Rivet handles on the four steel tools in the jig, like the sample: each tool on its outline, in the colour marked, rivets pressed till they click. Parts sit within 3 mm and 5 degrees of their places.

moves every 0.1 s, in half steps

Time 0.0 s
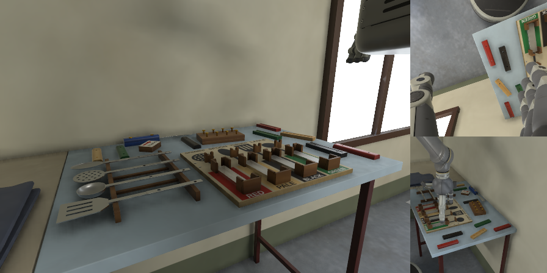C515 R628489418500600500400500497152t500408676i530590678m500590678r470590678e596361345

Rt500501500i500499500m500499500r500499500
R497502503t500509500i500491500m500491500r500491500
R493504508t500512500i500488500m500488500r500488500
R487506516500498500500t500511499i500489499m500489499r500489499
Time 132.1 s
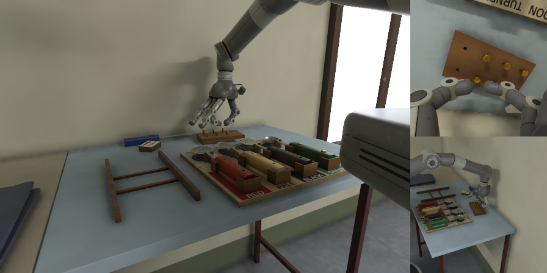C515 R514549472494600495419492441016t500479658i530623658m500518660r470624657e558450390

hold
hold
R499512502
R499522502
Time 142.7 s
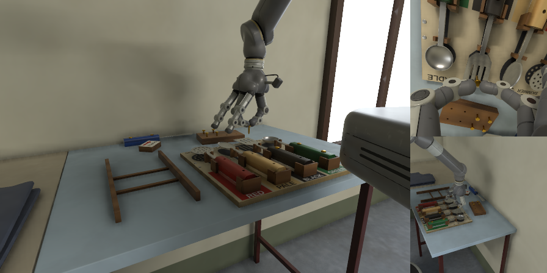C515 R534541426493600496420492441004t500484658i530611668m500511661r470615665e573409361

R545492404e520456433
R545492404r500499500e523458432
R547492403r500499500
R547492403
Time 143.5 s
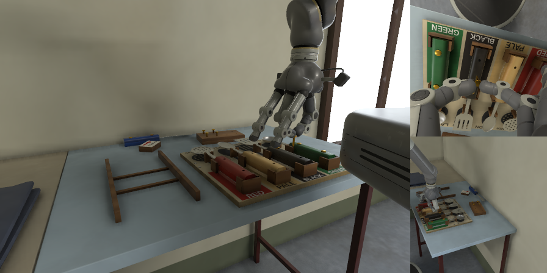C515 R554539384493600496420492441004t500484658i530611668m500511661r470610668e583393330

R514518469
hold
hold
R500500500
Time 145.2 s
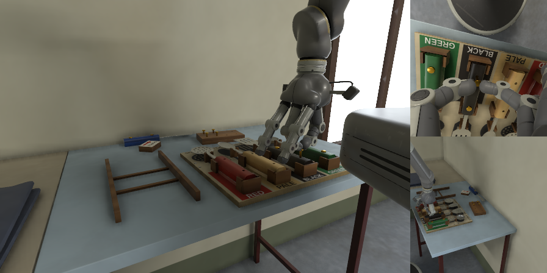C515 R555545380494600495420492441004t500484658i530611668m500511661r470610668e582394334

R501514498
R501512498t500502499m500497498
Rt500501500m500499500
Rt500499500m500501500
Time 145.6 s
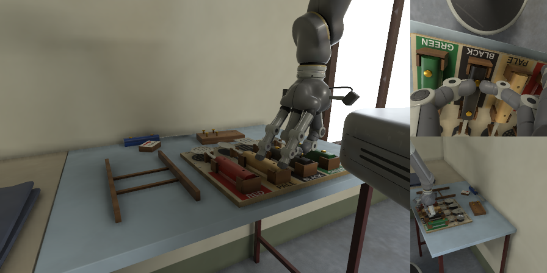C515 R555548380494600495419492441004t500484658i530611668m500511661r470610668e582395336

R500496500t500498500m500502500
R500494500t500496500m500504500
R499492502t500495500i500506495m500507500r500506496
R498490499t500497500i500510492r500510493
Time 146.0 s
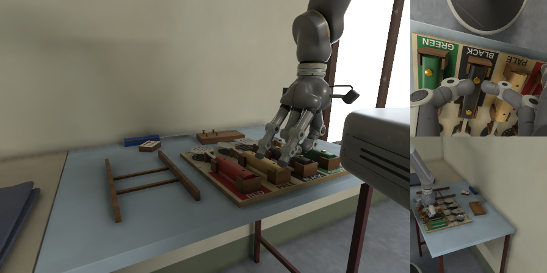C515 R555547380494600495420492441011t500481658i530612667m500515661r470611667e582395335

R487490489499500504500i500511492m500504499r500511492
R476496480i500508494m500501499r500508493
R482508486499500502500i500505496r500505496
R491518494r500503497
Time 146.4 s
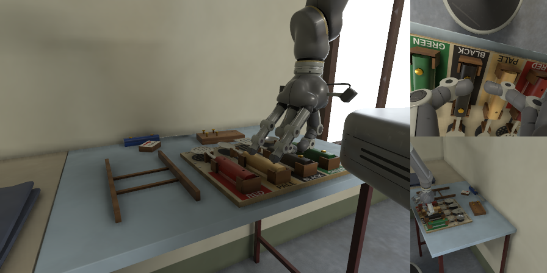C515 R552546377492600495420491441016t500479658i530624658m500519660r470623659e582394334

R498526499497500501500i500501499
R500528500r500501499
R501528498
R499532497i500502498
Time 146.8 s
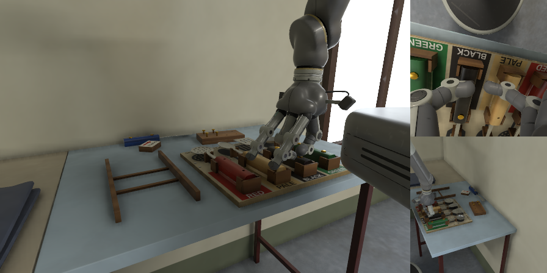C515 R552550377492600495419490441013t500482653i530623659m500519660r470625657e581395338

R497530497t500496506
R493522495
R494498493t500493510
R491476501t500492511
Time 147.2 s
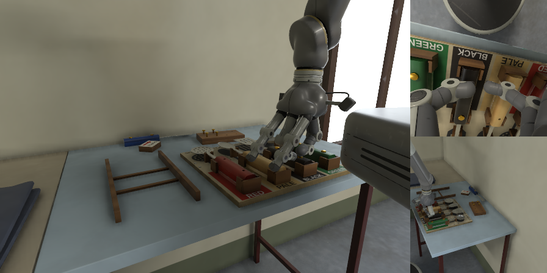C515 R552550377493600495419491441013t500482654i530623659m500519660r470625657e581395337

R481478531t500492509i500503497
R469486567t500497503
R461496581t500502498
R462498575t500503496
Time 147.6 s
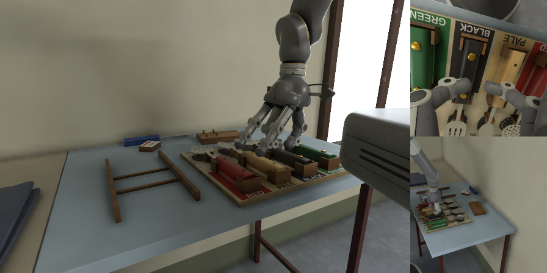C515 R546546389492599493420489441019t500476661i530622659m500519660r470625657e579398343

R478504545t500503497
R494514515
R500522500
R501526498e488508515
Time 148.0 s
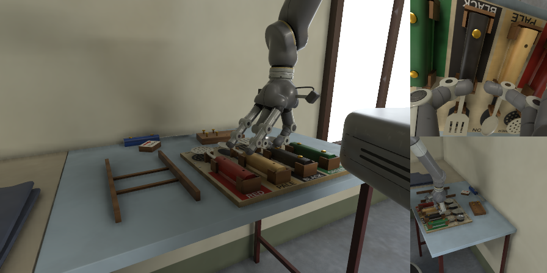C515 R543549395492599494420490441015t500480657i530622659m500519660r470625657e577400349

R501530498
R498532495
R496530494t500496506
R494524493t500495508
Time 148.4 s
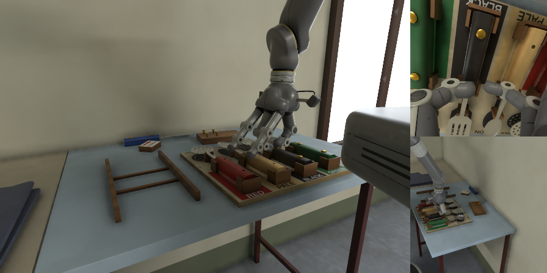C515 R544550396492600495419491442012t500483651i530622659m500519660r470625657e576401349

R492500493t500493510
R492478493t500493511
R498480495t500493509
R501490498t500497503
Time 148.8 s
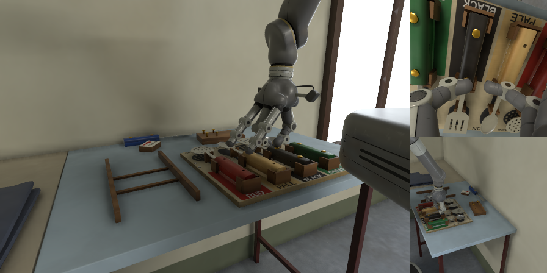C515 R543547395492600494420490441018t500477661i530622659m500519660r470625657e577400347

Rt500502498
Rt500503496
R499496502
R494488515t500502498
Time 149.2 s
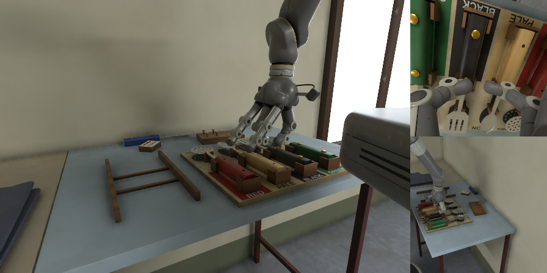C515 R543547395492599494420489441017t500478659i530622659m500519660r470625657e577399346

R485480533
R472484555
R462492575
R455500586501500498500
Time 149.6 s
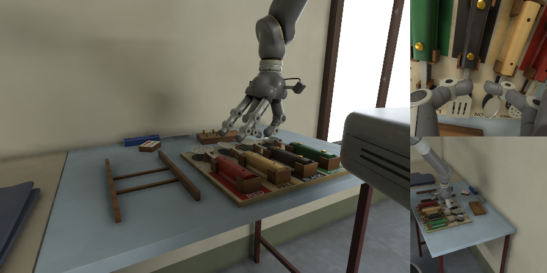C515 R537543407492599493420489441016t500479658i530622659m500519660r470625657e575402352

R454502587503500499500
R454502587
R457502586
R457504586
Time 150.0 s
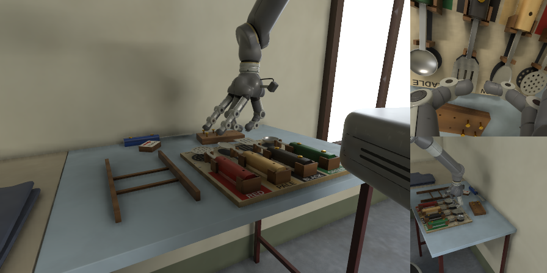C515 R527544426492600494420490441016t500479658i530622659m500519660r470625657e569412364

R455504586503500499500e464550546
R454504587e463554545
R454504587e467560545
R458504589
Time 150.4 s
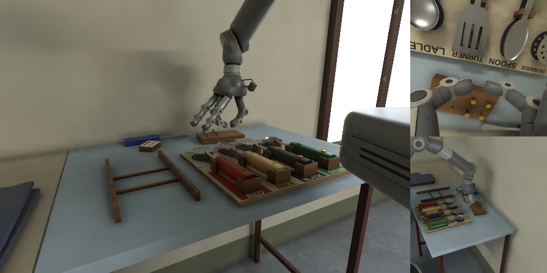C515 R517544446493600494419491441016t500479658i530622659m500519660r470625657e562425375

R455504586
R457506582503500499500
R461510577
R470516559
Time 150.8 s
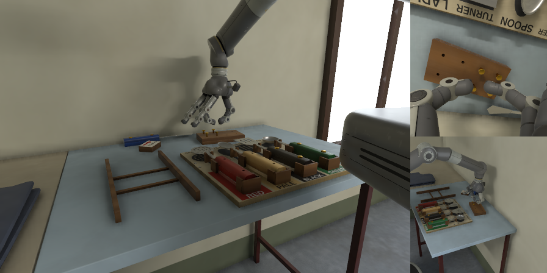C515 R507546464494600494419492441016t500479658i530622659m500519660r470625657e554444385

R481520538
R493514519504500501500
hold
hold
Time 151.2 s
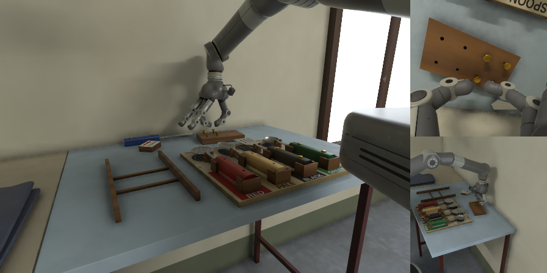C515 R505549469494600495420492441016t500479658i530622659m500519660r470625657e552451388

R500498500
hold
R500510500
R500520500
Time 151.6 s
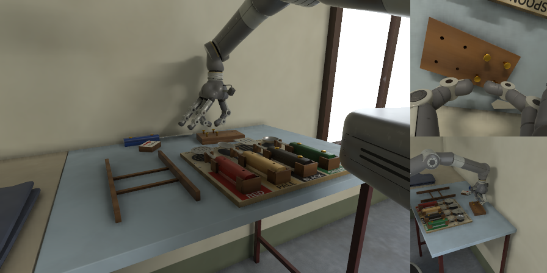C515 R505550469494600496419492441016t500479658i530622659m500519660r470625657e553451388

R499520502
R499510502
hold
hold
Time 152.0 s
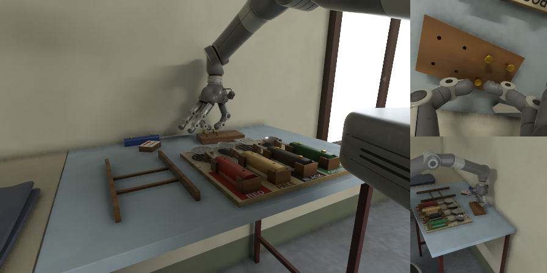C515 R504552469494600496419492441016t500479658i530622659m500519660r470625657e552453389

Rt500503500i500502498m500497500
Rt500504500m500495500
Rt500504500m500495500
Rt500504500m500495500
Rt500504500m500495500
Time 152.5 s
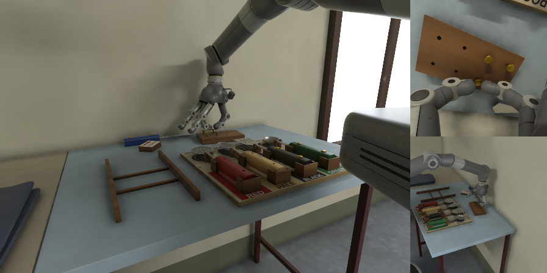C515 R504552469494600496419492441007t500483658i530621660m500513660r470625657e552453389

Rt500504500m500495500
Rt500499499m500499499
Rt500500498i500501499m500497497r500496504
Ri500499501r500494506
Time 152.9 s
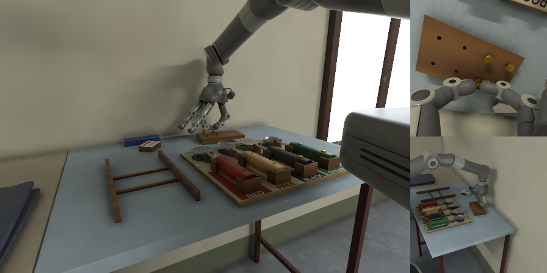C515 R505552469494600496419492441005t500484658i530621660m500512660r470624657e552453389

R501492498t500503499i500498502m500496499r500493506
R501480498i500498502m500497499
R501466496i500498502r500497502
R504458491r500496503
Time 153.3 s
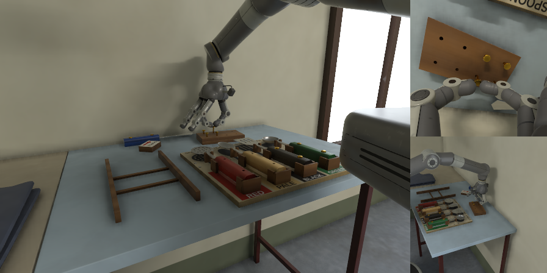C515 R505548469494600496419492441004t500484658i530618663m500512660r470617663e553450388

R510464463i500499501r500495503
R520474433
R526482413r500496503
R527488405
